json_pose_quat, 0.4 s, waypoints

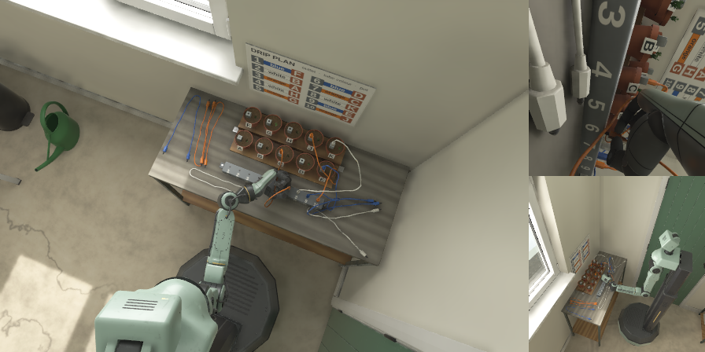R 564 -115 57, 13 -92 -36, 99 10 11, 0, tips 21 41 129, 25 67 131, 8 54 76, -14 52 68. Base. Camera 231 -148 1519, 22 10 -97, 38 -92 0
{"arm": {"position": [0.564, -0.115, 0.057], "rotation": [0.449, 0.577, 0.588, -0.344], "gripper": 0.000, "thumb": [0.021, 0.041, 0.129], "index": [0.025, 0.067, 0.131], "middle": [0.008, 0.054, 0.076], "ring": [-0.014, 0.052, 0.068]}, "base": [0.000, 0.000, 0.000]}

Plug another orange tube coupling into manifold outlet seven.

{"arm": {"rotation": [0.450, 0.577, 0.589, -0.344], "thumb": [0.023, 0.052, 0.124], "index": [0.027, 0.057, 0.125], "middle": [0.008, 0.055, 0.076]}}
